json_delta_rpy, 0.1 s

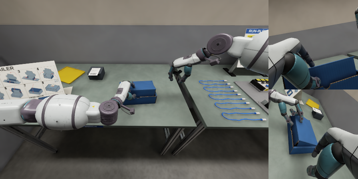R 681 -255 200, -1 0 -100, 52 86 0, 16, tips 21 33 153, 23 83 155, 9 55 93. L 664 4 121, 57 -43 -70, -79 -6 -61, 21, tips 22 -29 154, 23 -85 155, 9 -55 82. Base. Camera 203 0 583, 72 0 -70, 0 -100 0

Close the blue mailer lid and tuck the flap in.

{"left": {"position": {"x": 0.3, "y": -0.1, "z": 0.6}, "rotation": {"roll": -0.5, "pitch": 3.0, "yaw": 0.0}, "grip": 0.06, "thumb": {"thumb_x": 0.9, "thumb_y": 2.1, "thumb_z": 0.0}, "index": {"index_x": -0.1, "index_y": -1.1, "index_z": 0.0}, "middle": {"middle_x": 0.0, "middle_y": 0.0, "middle_z": 1.2}}}
